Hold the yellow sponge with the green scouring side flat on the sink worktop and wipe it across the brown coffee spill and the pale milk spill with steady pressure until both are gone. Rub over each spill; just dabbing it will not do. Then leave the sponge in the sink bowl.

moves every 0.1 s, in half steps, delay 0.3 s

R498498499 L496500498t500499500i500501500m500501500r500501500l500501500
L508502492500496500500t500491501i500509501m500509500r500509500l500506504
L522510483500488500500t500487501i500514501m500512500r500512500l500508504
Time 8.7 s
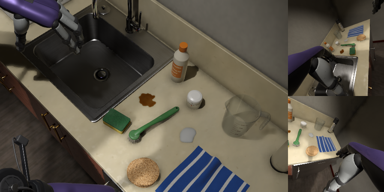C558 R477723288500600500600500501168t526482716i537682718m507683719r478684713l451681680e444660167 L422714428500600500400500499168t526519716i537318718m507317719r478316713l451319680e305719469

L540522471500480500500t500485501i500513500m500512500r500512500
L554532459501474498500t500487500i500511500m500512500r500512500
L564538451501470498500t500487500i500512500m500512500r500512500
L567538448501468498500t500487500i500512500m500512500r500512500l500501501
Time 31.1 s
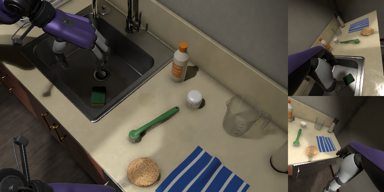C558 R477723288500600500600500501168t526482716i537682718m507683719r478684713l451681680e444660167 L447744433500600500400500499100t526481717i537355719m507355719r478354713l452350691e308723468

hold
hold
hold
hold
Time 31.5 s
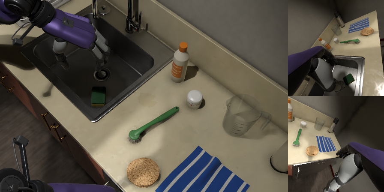C558 R477723288500600500600500501168t526482716i537682718m507683719r478684713l451681680e444660167 L447744433500600500400500499100t526481717i537355719m507355719r478354713l452350691e308723468

done
